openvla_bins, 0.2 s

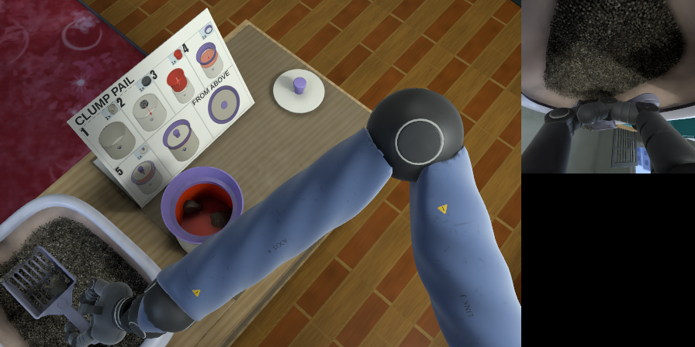R -364 282 993, -69 18 70, -9 94 -34, 0, tips 0 -3 165, 15 -23 123, -15 32 178. Base. Camera 1173, 0 -40 -92

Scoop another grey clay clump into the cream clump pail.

128 130 126 126 129 128 0 128 128 128 128 128 128 128 128 128 128 128 129
